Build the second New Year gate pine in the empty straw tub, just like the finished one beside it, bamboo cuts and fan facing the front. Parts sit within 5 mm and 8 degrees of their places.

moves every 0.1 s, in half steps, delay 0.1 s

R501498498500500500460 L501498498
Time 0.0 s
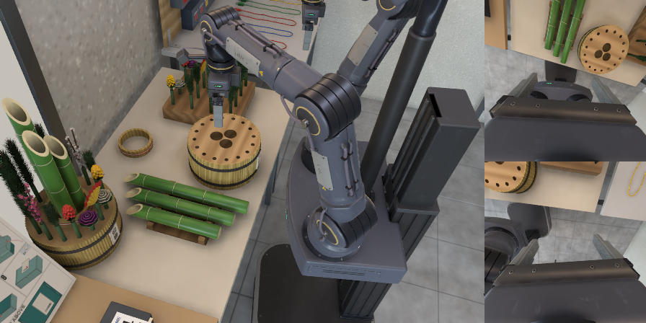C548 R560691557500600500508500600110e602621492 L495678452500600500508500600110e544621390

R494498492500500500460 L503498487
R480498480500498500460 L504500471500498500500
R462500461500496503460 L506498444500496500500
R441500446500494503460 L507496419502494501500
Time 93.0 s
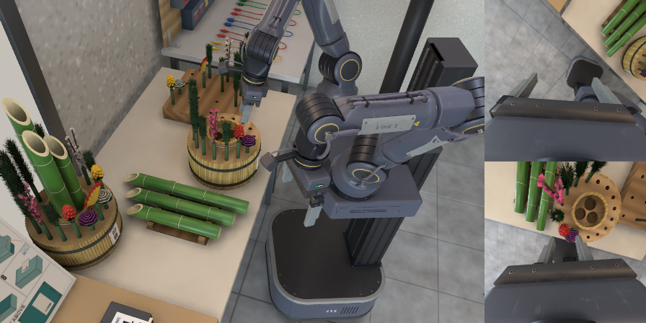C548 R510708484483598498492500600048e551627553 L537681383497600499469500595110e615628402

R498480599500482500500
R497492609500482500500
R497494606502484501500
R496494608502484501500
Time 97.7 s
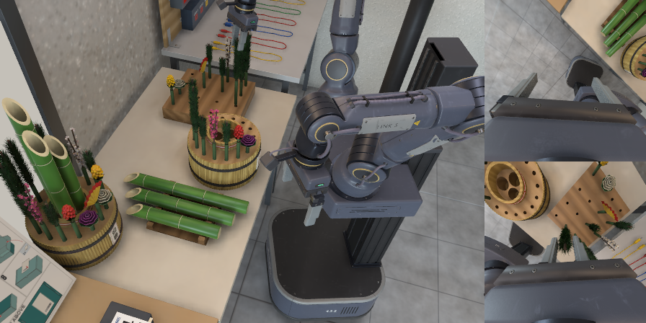C548 R504704566485598490445500584030e586623567 L538681384497600499469500595110e615628402

R477422459500478500500
R465442437500472500500
R454458419500470500500
R449468410500470500500
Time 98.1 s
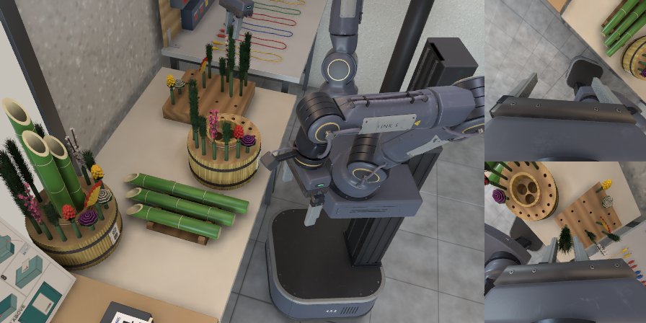C548 R496688553488599488430500572030e581623568 L538681384496600499469500595110e615628402

R449472410499470502500e425516509
R449472410499470502500
R447472411500470500500
R449472410500470500500
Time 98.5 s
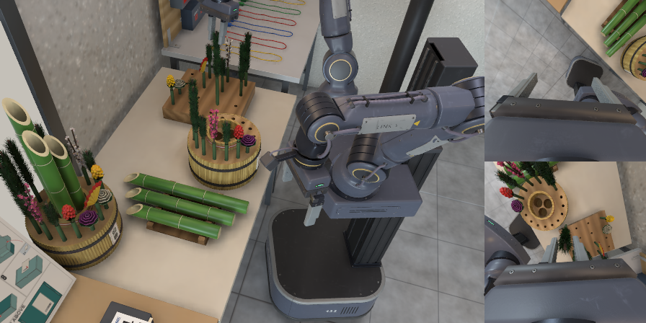C548 R486683536491599486417500556030e568626569 L537681384496600499469500595110e615628402

R450472411499470502500
R453472417499472502500
R458474421499474502500
R469482444500480500500
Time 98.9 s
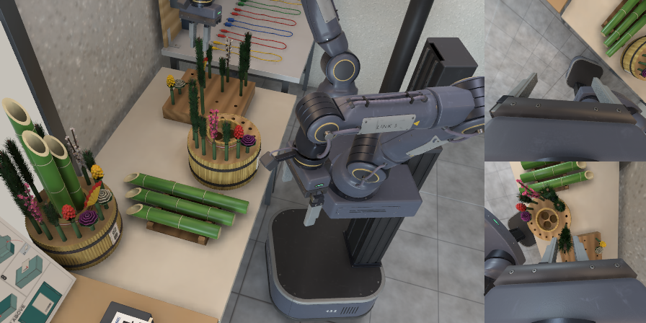C548 R475677517494599484407500537030e549632563 L537681384496600499469500595110e615628402

R481486462500486500500
R492492482
hold
R502500504499500502500
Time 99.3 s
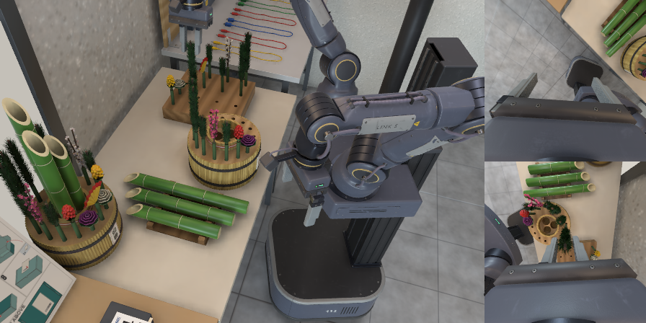C548 R471675509496599484404500529030e540635556 L537681384497600499469500595110e616628402

hold
hold
R503512500
R503528503
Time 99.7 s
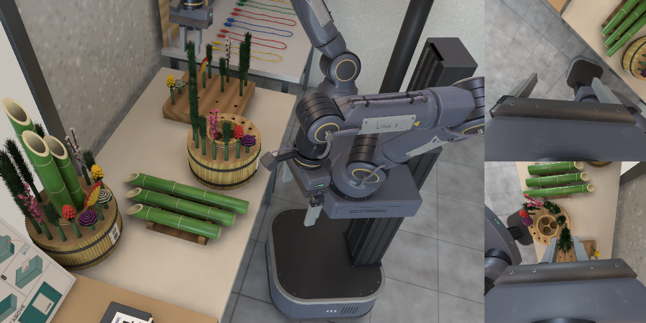C548 R471675510495598483404500529030e540635557 L537681384497600499469500595110e616628402

R502544504
R503554503
R503556503
R504550501
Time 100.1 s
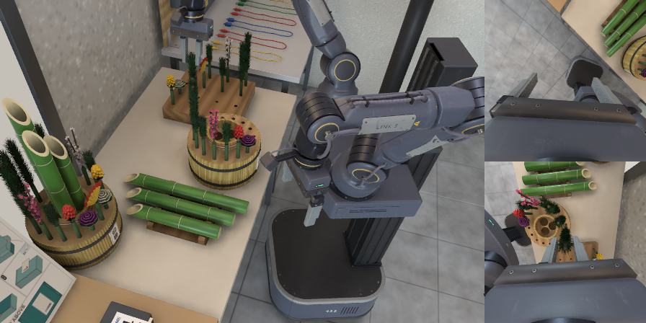C548 R471686510495599484404500529030e541635559 L537681384497600499469500595110e615628402

R507548501
R508548499
R508544499
R508532499
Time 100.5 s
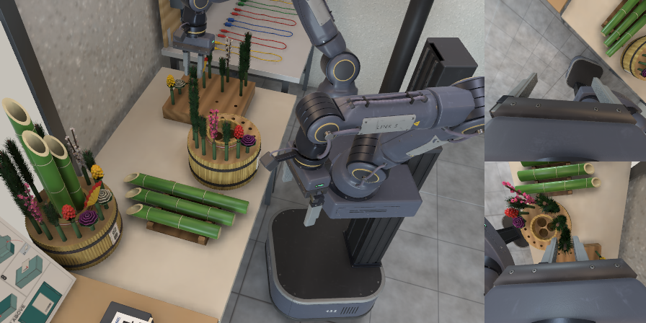C548 R472697510495599484404500529029e541636561 L537681384497600499469500595110e615628402

R507518498
hold
hold
hold
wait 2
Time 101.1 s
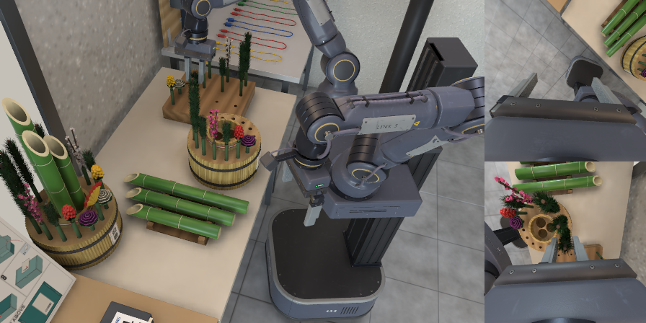C548 R472700510494599484404499529029e541636561 L537681384497600499469500595110e616628402

hold
R504498501498500499518
hold
hold
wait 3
